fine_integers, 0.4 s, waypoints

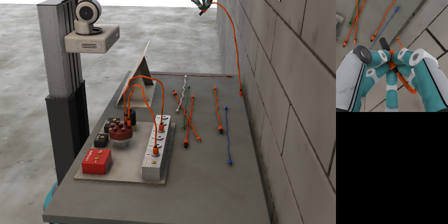R 628 44 531, 23 -8 -97, 91 -33 24, 18, tips 0 -17 147, 13 -4 146, 10 12 146, -11 14 146, -12 -3 145. Base. Camera 631 -1819 832, -9 90 -42, 100 10 0
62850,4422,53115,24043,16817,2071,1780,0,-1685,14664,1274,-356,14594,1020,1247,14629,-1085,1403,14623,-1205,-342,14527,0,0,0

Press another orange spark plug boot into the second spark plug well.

62354,-4577,51611,27512,12441,1940,228,0,-880,14259,349,-147,14071,305,423,14091,-368,572,14090,-374,-129,14021,2,-6,0
